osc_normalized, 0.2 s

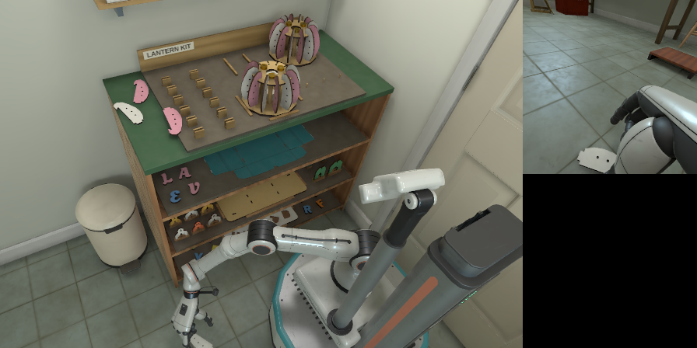R 232 571 91, -36 -19 -91, -46 89 0, 73, tips 22 1 178, 21 130 178, 8 62 106, -14 57 94, -30 55 85. Base. Camera -261 678 1699, 54 -37 -75, -49 -87 7

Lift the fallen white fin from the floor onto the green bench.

[0.003, 0.006, -0.014, 0.000, 0.000, 0.000, 0.02, 0.001, 0.034, 0.003, 0.000, -0.047, -0.001, 0.000, 0.000, 0.000, 0.000, 0.000, 0.000, 0.000, 0.000, 0.000, 0.000, 0.000, 0.000]
